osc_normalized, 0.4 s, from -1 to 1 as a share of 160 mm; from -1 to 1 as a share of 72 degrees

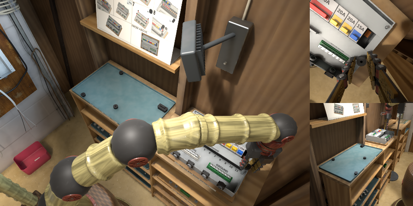R 528 -497 105, 0 0 -100, 56 -83 0, 29. Base. Camera 65 -386 919, 51 35 -79, 55 -84 -1

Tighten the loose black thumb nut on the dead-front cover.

[-0.003, -0.004, 0.000, 0.001, 0.000, 0.623, 0.55, 0.000, 0.000, 0.000]
